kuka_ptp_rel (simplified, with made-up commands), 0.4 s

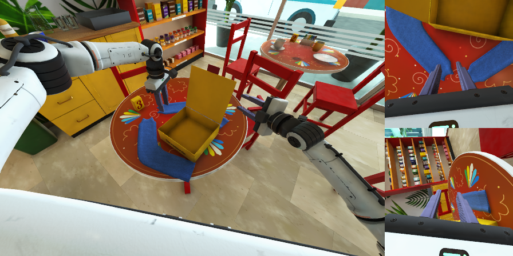R joints 23 40 -32 113 30 -36 -57, 604 -131 890, 83 47 -30, -39 8 -92, 43. L joints 94 24 -111 54 -75 77 -73, 611 237 810, 0 0 -100, -99 17 0, 42. Torso joints 292. Base. Head 9 52. Camera 144 12 1254, 61 10 -78, 16 -99 0

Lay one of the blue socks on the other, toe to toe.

R: PTP_REL {A1 21.80, A2 -9.99, A3 -7.79, A4 -21.07, A5 29.40, A6 -32.26, A7 2.43}
R: GRIP(28.7)
L: PTP_REL {A1 0.16, A2 0.08, A3 0.02, A4 0.16, A5 0.02, A6 0.10, A7 0.07}
SET_torso({t1 -1.2})
